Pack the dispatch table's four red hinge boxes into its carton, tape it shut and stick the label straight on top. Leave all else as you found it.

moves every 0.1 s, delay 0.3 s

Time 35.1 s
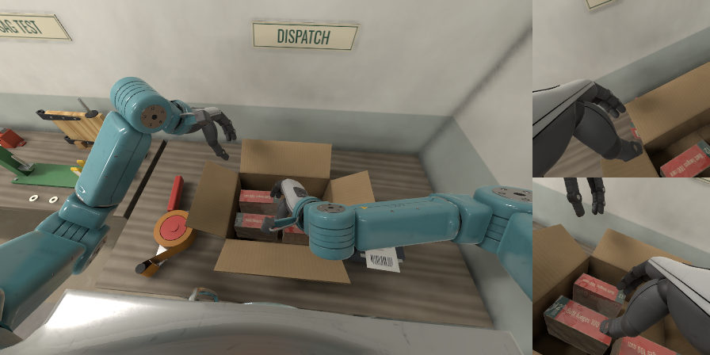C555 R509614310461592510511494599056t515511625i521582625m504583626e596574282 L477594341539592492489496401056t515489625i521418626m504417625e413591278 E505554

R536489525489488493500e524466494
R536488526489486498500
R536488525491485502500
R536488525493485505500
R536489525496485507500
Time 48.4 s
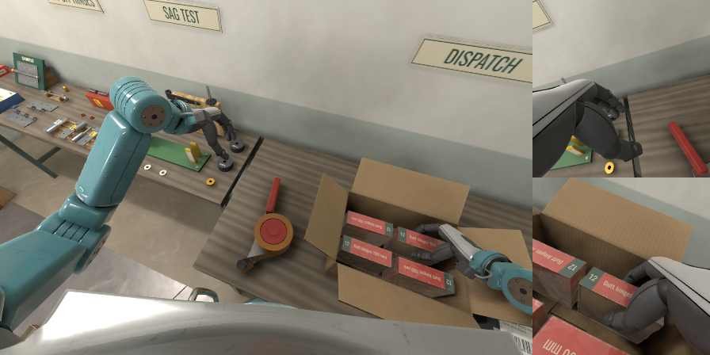C555 R600636292463592514537501593033t515522625i521570625m503570626e605586190 L477594341539592492489496401056t515489625i521418626m504417625e413591278 E505554

Rt500499500i500502500m500502500
Rt500498500i500504500m500504500
Rt500492499i500509500m500508500
Rt500491499i500510500m500509499
Rt500494500i500507500
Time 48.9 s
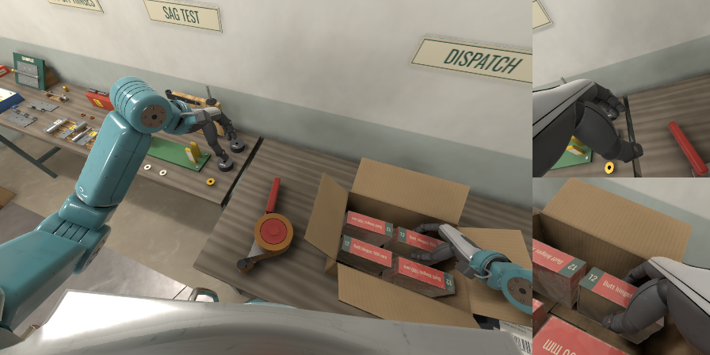C555 R600636292463592514537501593040t515518625i521573626m503573626e605586190 L477594341539592492489496401059t515490625i521416626m504416625e413591278 E505554

Rt500499500
Rm501503500
Rm501503500
Rm501504500
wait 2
Rm501504500
R501489501
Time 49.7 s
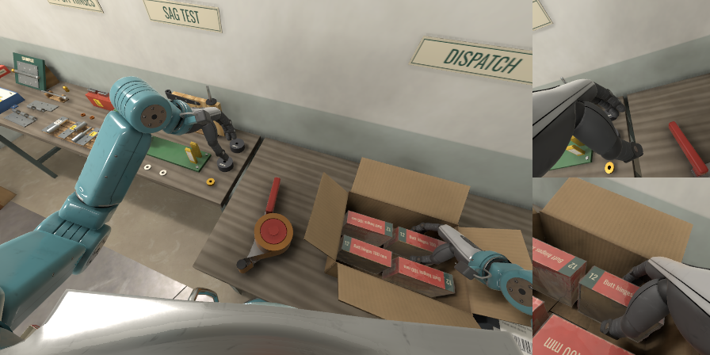C555 R600636291463592514538501593056t515511624i521582626m504581625e605586190 L477594341539592492489496401059t515490625i521416626m504416625e413591278 E505554

R502474500 L500500500501501500500
R502461499m500504500 L500500500501503500500
R501454499 L500500500502503499500
R499452499500499500500m499501500 L500500501502504499500
R496453498500498500500m499498500 L500500500502504500500
R495461499501493500500m500497500 L500500500503504500500
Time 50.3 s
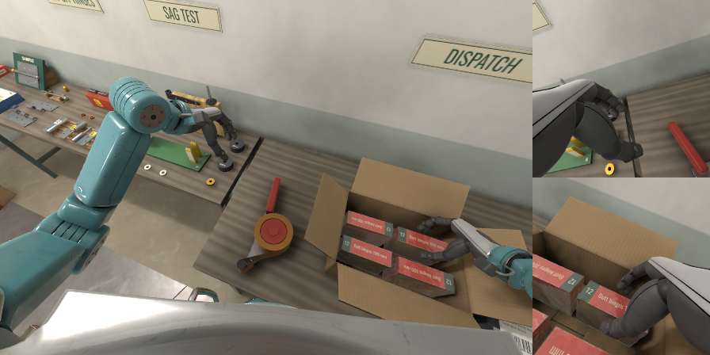C555 R600624291463592514538501593057t515511624i521582626m505585625e607584189 L477594341539592492487497401059t515490625i521416626m504416625e413591278 E505554

R496472501502487500500 L500500500503505499500
R497481503503484500500m500499500 L500500500503506499500
R499487504503483500500 L500500500503505499500
R500489505503483500500 L500500500503505499500
R500490506503483500500 L500500499503505499500
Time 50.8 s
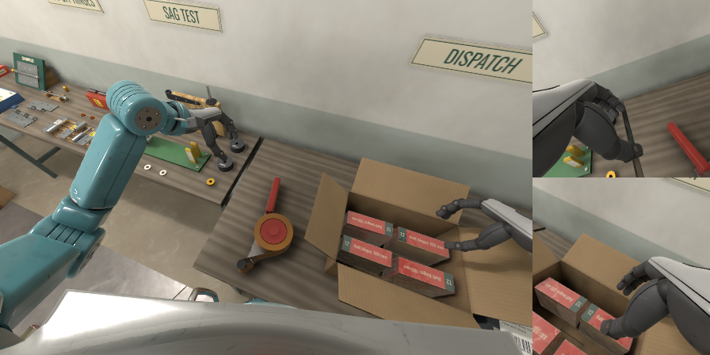C555 R598604291462592511525498597056t515511624i521583626m504583625e615576190 L477593341539592493478502402059t515490625i521416626m504416625e411591277 E505554

R499491505503484500500 L500500500502504500500
R499490504503484499500e512490512 L500500500502504500500
R499488504502487499500
R499487504501491500500 L499500500501502499500
R499490503501495500500 L500500500
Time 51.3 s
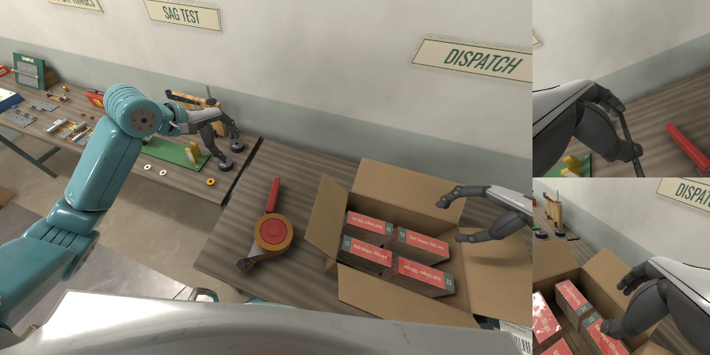C555 R598598293460591505497493600056t515511624i521583626m504583625e621571196 L477594341540592495471507405059t515490625i521416626m504416625e409591275 E505554

hold
R499499500
hold
R500500500
B499495493
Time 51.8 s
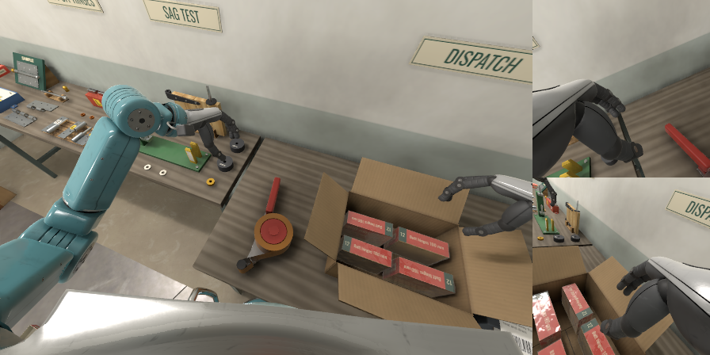C555 R597593294460592501482491598056t515511624i521583626m504583625e625567201 L477593341540591495467509406059t515490625i521416626m504416625e409591275 E505554

B496486479
B492474462
B488465448
B486460440
B486460439
B488464445
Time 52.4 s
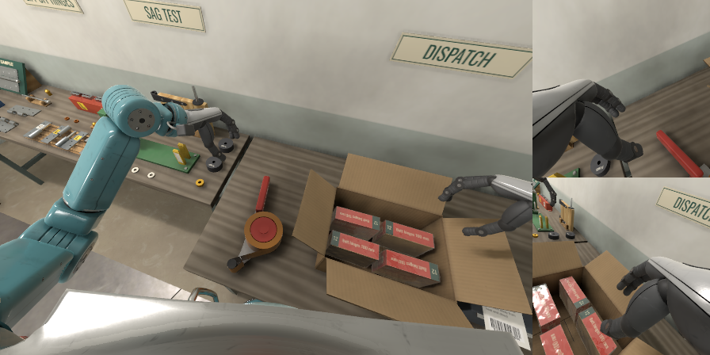C555 R598593294461592501482491598056t515511624i521583626m504583625e628567197 L477594341540591495467509406059t515490625i521416626m504416625e413591275 E505554

B491472457
B494483474
B498494491
hold
hold
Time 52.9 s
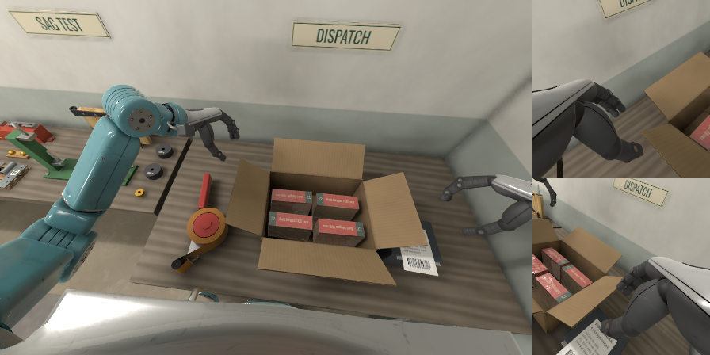C555 R597593294460592501482491598056t515511624i521583626m504583625e626568198 L477593341540592495467509406059t515490625i521416626m504416625e410591276 E505554

hold
hold
hold
hold
R498502505502498499500t501496500i500504500m500504500 L498503496501505501500t500496500i500503500m500504500
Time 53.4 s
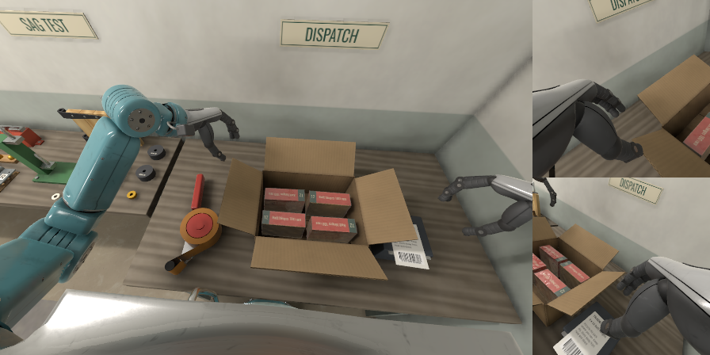C555 R598593294460592501482491598056t515511624i521583626m504583625e626568200 L477593341540591495467509406059t515490625i521416626m504416625e409591275 E505554

R497503509503495498500t501490500i500510500m500509500 L497505492502511503500t500495500i500504500m500505500
R495504513505492498500t500485500i500514500m500514500 L495506488503515503500m500505500
R494505516506491497500t500483500i500515500m500517500 L494507486503517504500t500496500i500505500m500505500
R493506517507490497500t500485499i500511500m500515500 L493508484504518504500t500496500i500505500m500505500
R493505516507490497500i500508499 L494508483504518503500t500496500i500505500m500505500
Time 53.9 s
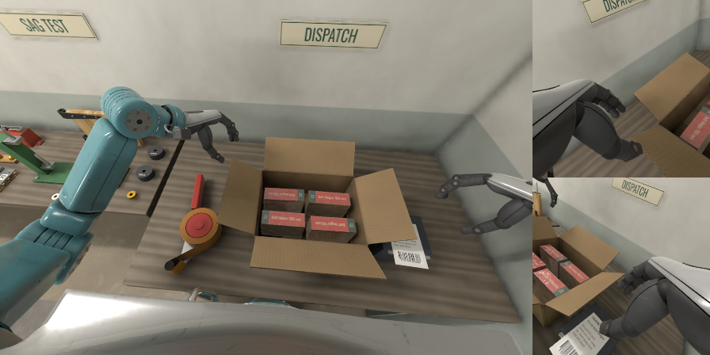C555 R597594296462592502478489597064t515508624i521587626m504586625e626567202 L476595339538592493460510409054t515488625i521418626m504418625e407591274 E505554

R493505515507490497500i500504499 L495507484505518503500t500496500i500506500m500505500
R493505515507490496500 L495508485505518502500t500496500i500506500m500505500
R492506516507490497500m500501500 L494509485506518501500t500496500i500506500m500505500
R491506517508490497500 L493508485507517500500t500496500i500507500m500505500
R491506519508490497500 L492508483507517498500t500495500i500507500m500505500
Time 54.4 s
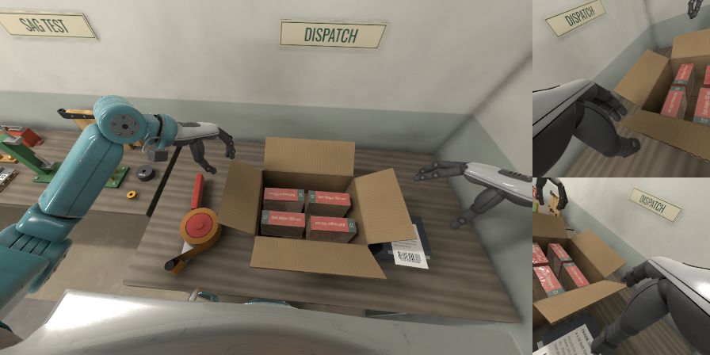C555 R593597305466594507460479589096t515488623i521604625m504606625e630565211 L473599331529595490432513428041t515482625i521425626m504426625e400589270 E505554

R492506521507490497500 L490509481507517496500t500495500i500507500m500505500
R493506524507490496500 L486510478507516494500t500495500i500507500m500505500
R492507526507490496500 L485511476507515493500t500495500i500507500m500505500e488502471
R489510525507490497500 L488513475507515491500t500495500i500507500m500505500
R485512523507490497500 L493515477506515490500t500495500i500507500m500505500
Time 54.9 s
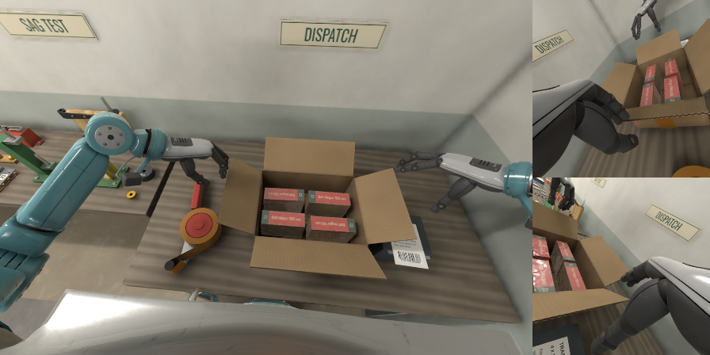C555 R589600315470594513443471577096t515488623i521604625m504606626e631565222 L468603322528596493413522455026t515476625i521436626m504434625e394588263 E505554

R481513517506491497500 L502516483505513490500t500495500i500507500m500506500
R479511510505492498500 L513514489504510490500t499494500i500506499m500506500
R477498504503492499500 L523498493503508493500t499494500m500506500
R473483500501491499500 L531479496502506497500t500494499m500506499
R470477499500491500500 L538474496502505499500t500494500
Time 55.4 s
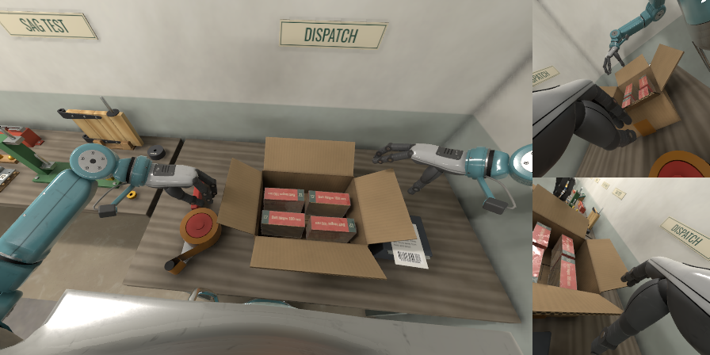C555 R582606327472594519428466560096t515488623i521604625m504606626e626575236 L465610310542591496410541483010t516469625i521446626m504441626e391590249 E505554

R469480499500490500500 L542479496502504498500t500494500
R467486499500490500500 L545487496502504498500m500499501
R465490499500490500500t502503501 L546495496502505498500t501495498i500503499m500500501
R464494499500490500500 L545506496502505497500t501492497i500506498m500501500
R463498499499489500500t502503502 L543516496503505497500t500496498i500504499
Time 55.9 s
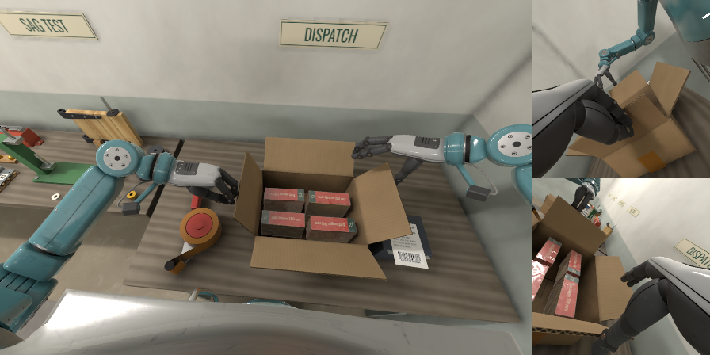C555 R567599328471594517418466546096t514486622i521604625m504606626e622576245 L482603307548587495412548495000t515461625i521449625m505451624e399595257 E505554

R464504498499489498500t502503501 L536527497503505497500
R465509498499489497500 L527534498503505497500
R467516498499488495500 L516531499502504498500
R470521498498488493500t502504502 L507523499501504499500t501490497i499506497m500502499
R474525498498489491500 L502513500501502499500t503478491i498515493m500506497
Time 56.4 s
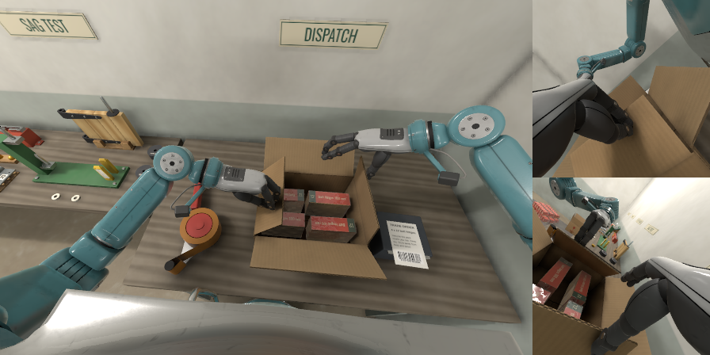C555 R548597327470595510410469529096t514486622i521604625m504606626e615580257 L505607305552585494415552505000t515460624i521450625m504451624e414601263 E505554

R478528498499491490500 Lt505467482i497522488m501510494
R484527498499494490500 Lt505467482i497523488
R489525499499498490500t502505502 Lt505470483i496522488
R493520500499500491500
R495515500499500493500t502505502 Lt505475486i497520490m501508496
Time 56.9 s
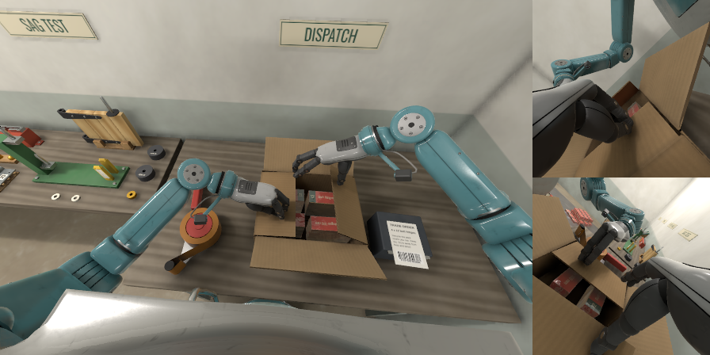C555 R534608326483599502402483510096t515486623i521604625m504606626e604582268 L510617305554584493417554511000t514455623i522451625m504452624e419603262 E505554

R497510500500500495500 Lt504483491i498514493m501505498
R498507500500500497500 Lt502490495i499509496m501502499
Lt502498498i501504498m501499500
L500500500t501503500i503501500m500498501
Rt501504501 Lt500504500m500498501
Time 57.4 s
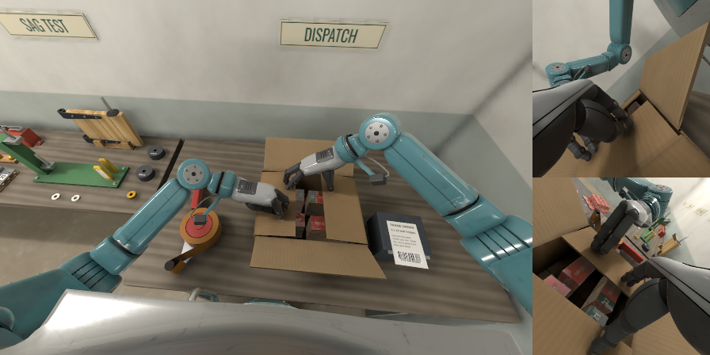C555 R530617325499600500400499508096t516488623i521604625m504606625e599583272 L509617305553584493417554511000t513453622i520450625m502453624e419603262 E505554

hold
Rt500503501 L499498499i500501500
L496487496500501499500
L490478492499502499500
L479480482499504498500t501494498i499504498m500502499
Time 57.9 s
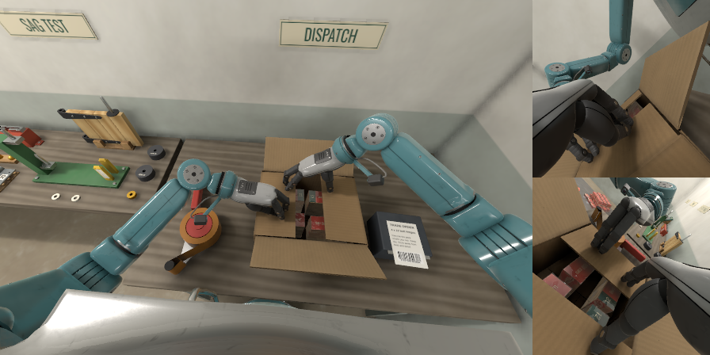C555 R530618325500600500400500508096t516489623i521604625m504606625e598583273 L510617305554584493417554511000t513458622i522449626m503450625e419603262 E505554

Rm501501500 L469489472499505497500t503481492i498513494m501507497e474497477
Rt500502501 L464494467499505497500t503477490i498515493m501508496
L465496465499505497500t502487494i498508496m501505497
Rt499502501 L467497464499505497500t501497498i500502499m500502499
L471499462499505497500t503505501i505498501m501500500
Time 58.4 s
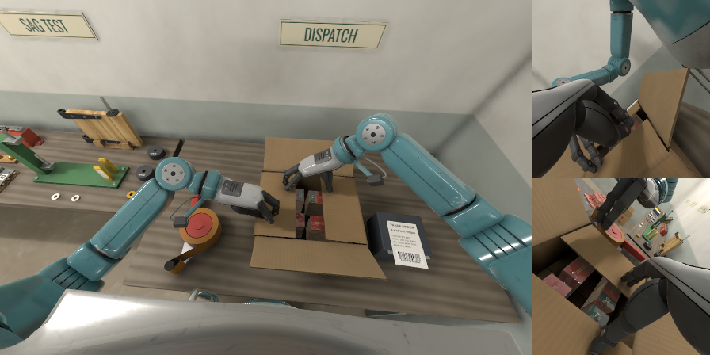C555 R530618325500600500400500508096t516489623i521604625m504606625e598583272 L503610299555583490418556514000t513457622i522451625m503450625e410601257 E505554

L479502458499505497500t501505501
Rt499502500 L490505455499505498500
Rm500501500 L509508462499504498500
L526509473500503498500
Rt500502501 L535508487500502499500
